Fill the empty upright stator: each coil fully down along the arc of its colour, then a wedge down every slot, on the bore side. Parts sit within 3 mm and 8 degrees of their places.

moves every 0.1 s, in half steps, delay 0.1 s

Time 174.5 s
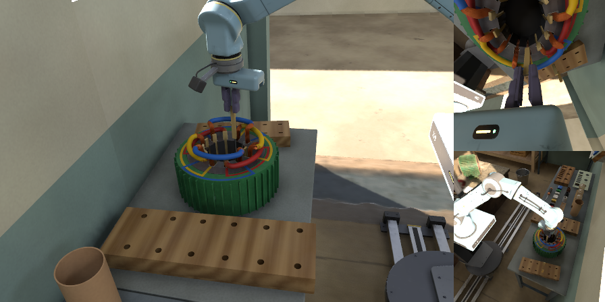C533 R493594437500600500411500546010e569515426

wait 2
R502500500
R503502505498502500500
R505504507
R504506509
R505506507
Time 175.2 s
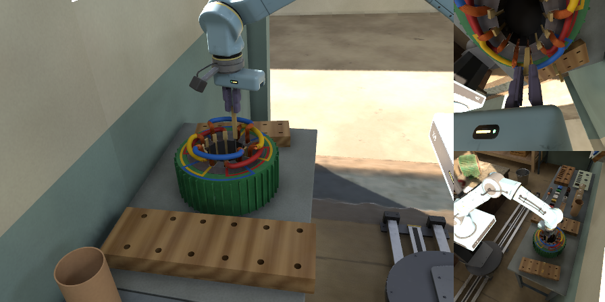C533 R494595438500600500412500547010e569515427

R503508505
R502510502
R500510500
R500508500
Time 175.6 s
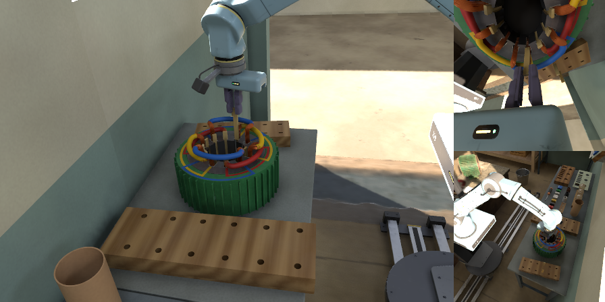C533 R494596439500600500412500547010e569515427

R500508500
hold
hold
R500500500
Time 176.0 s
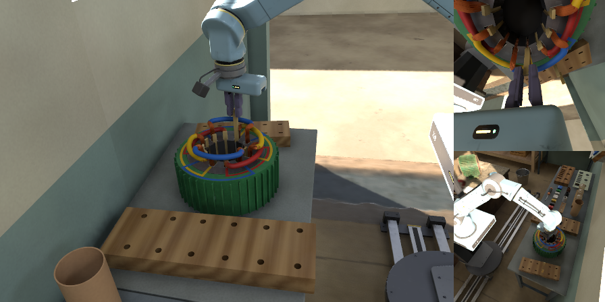C533 R494598439500600500412500547010e569515427

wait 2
R500508500
R500518500
R498534498
R498542498
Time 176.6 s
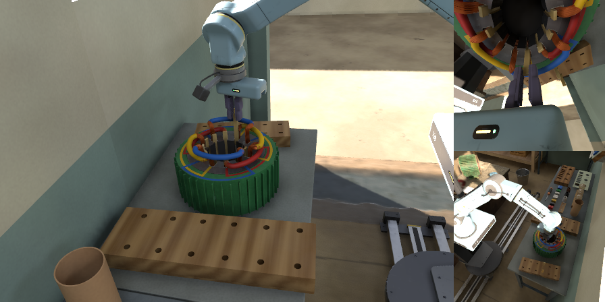C533 R494601439500600500412500547010e568516427

R498544498
R500540500
R500528500
R500520500
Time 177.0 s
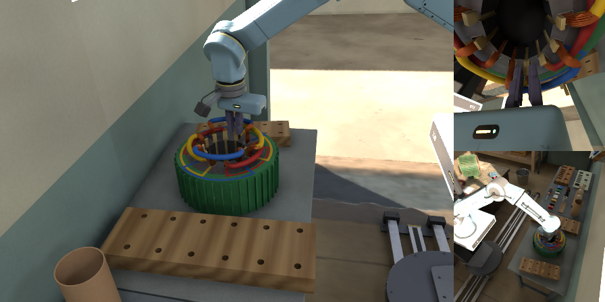C533 R494610439500600500412500547010e566520426

R500512500
R500508500
hold
hold
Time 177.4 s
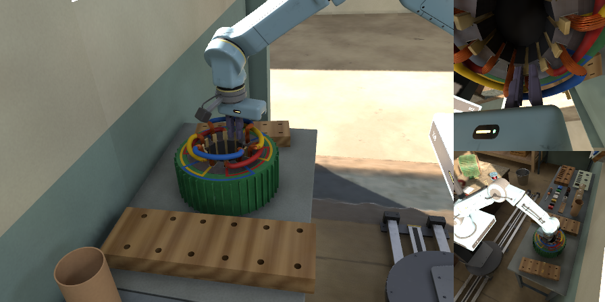C533 R494612438500600500412500547010e565521426

R498502502500500498510
R498502502500500498505
hold
hold
